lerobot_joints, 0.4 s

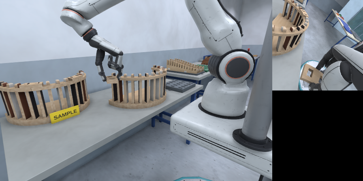R joints -37 26 86 -61 126 107, 494 226 252, -1 2 -100, -41 -91 -2, 27, tips 21 34 177, 21 100 178, 9 64 89, -14 61 80, -31 59 72. Torso joints 531. Base. Camera -71 610 402, 68 -66 -31, -70 -71 -2
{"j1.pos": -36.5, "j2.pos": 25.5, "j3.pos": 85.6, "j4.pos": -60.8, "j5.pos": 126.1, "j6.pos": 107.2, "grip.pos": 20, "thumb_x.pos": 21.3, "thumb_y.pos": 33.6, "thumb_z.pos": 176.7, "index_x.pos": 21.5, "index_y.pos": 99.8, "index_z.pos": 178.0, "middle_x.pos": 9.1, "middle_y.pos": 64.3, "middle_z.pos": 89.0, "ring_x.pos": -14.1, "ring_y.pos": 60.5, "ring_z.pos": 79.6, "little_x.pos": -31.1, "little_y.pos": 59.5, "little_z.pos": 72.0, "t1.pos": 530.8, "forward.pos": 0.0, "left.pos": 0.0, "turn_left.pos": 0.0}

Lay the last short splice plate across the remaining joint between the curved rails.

{"j1.pos": -28.5, "j2.pos": 23.1, "j3.pos": 84.7, "j4.pos": -62.8, "j5.pos": 136.5, "j6.pos": 108.6, "grip.pos": 9, "thumb_x.pos": 22.2, "thumb_y.pos": 46.0, "thumb_z.pos": 174.4, "index_x.pos": 23.1, "index_y.pos": 85.8, "index_z.pos": 175.3, "middle_x.pos": 9.2, "middle_y.pos": 64.3, "middle_z.pos": 88.9, "ring_x.pos": -14.3, "ring_y.pos": 60.9, "ring_z.pos": 79.5, "little_x.pos": -30.4, "little_y.pos": 59.5, "little_z.pos": 71.9, "t1.pos": 530.8, "forward.pos": 0.1, "left.pos": -0.2, "turn_left.pos": 0.0}
